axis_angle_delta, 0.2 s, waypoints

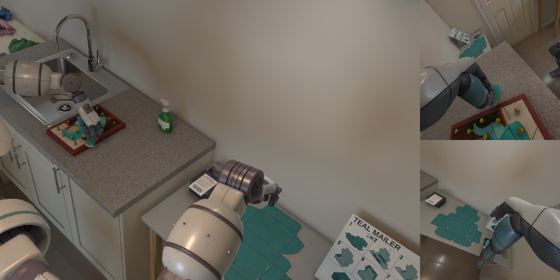R 606 -571 1355, 0 0 -100, 100 0 0, 119, tips 21 -14 152, 30 130 154, 6 130 155. L 625 320 993, 1 -1 -100, -14 99 -1, 0, tips 21 -41 153, 25 -70 155, 9 -54 86. Base. Camera -73 -968 2286, 57 49 -66, 71 -70 10

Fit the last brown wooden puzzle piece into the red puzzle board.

right position: 0.0 0.0 0.0; rotation: -0.82 0.56 -0.10 0.1; thumb: 0.0 0.0 0.0; index: 0.0 0.0 0.0; middle: 0.0 0.0 0.0
left position: -0.2 5.4 -0.2; rotation: 0.03 0.05 -1.00 14.0; gripper: 0.0; thumb: 0.1 -0.4 -0.1; index: 0.0 0.3 -0.1; middle: 0.0 0.0 0.0
base: 0.0 0.0 0.0
